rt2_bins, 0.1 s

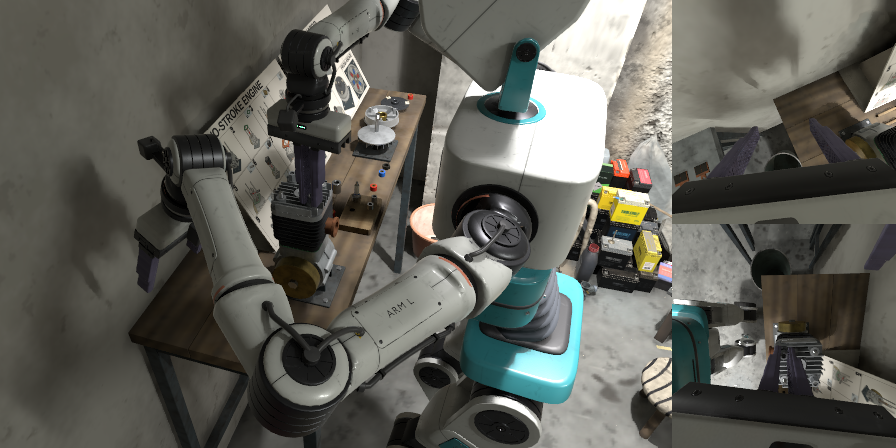R 362 104 254, 0 1 -100, 100 -7 0, 12. L 509 318 229, 41 -7 -91, -18 -98 0, 93. Base. Camera 34 773 824, 29 -70 -65, -92 -39 0

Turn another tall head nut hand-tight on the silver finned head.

0 128 128 128 128 128 86 255 128 128 128 128 128 128 70 128 128 128
